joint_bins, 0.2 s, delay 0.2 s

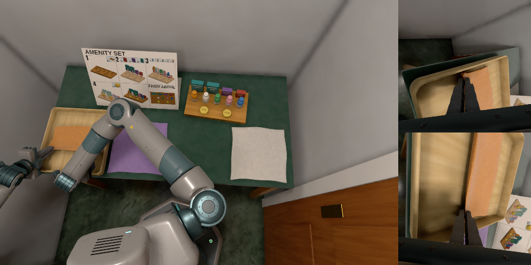R joints 91 -8 -112 101 -117 101 55, 562 66 32, 54 -35 -77, 64 -43 64, 4. L joints 67 58 -79 110 -121 48 115, 683 252 32, 54 -35 -77, 64 -42 64, 4. Torso joints 629. Base. Camera 53 -192 1161, 29 -17 -94, -50 -86 0

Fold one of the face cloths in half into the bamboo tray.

128 128 128 128 128 128 128 40 128 128 128 128 128 128 128 40 128 128 128 128
